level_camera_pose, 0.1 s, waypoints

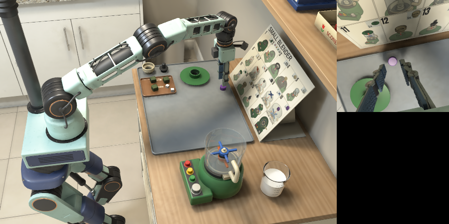R 243 1011 1254, 7 100 1, 23 0 -97, 40. Base. Camera 1080, 0 70 72, 100 0 0
R561753563507600501523500403040 B500500500

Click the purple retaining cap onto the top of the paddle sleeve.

R561754563507600501522499402040
